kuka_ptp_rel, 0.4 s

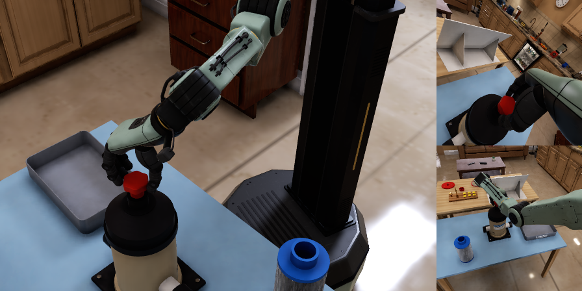R joints -39 42 57 -37 -96 83, 676 329 347, 1 1 -100, 66 -75 0, 49, tips 20 22 149, 27 90 150, 5 90 150, -16 91 146. Torso joints 842. Camera 904 1093 1155, -35 -65 -67, -88 47 1

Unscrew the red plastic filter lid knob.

PTP_REL {A1 -0.30, A2 2.68, A3 -5.11, A4 -0.27, A5 -2.04, A6 6.62}
GRIP(29.2)
SET_thumb({thumb_x 0.6, thumb_y 5.4, thumb_z -0.9})
SET_index({index_x 0.2, index_y -2.0, index_z -0.4})
SET_middle({middle_x 0.0, middle_y -2.0, middle_z -0.9})
SET_ring({ring_x 0.0, ring_y -4.1, ring_z 0.0})
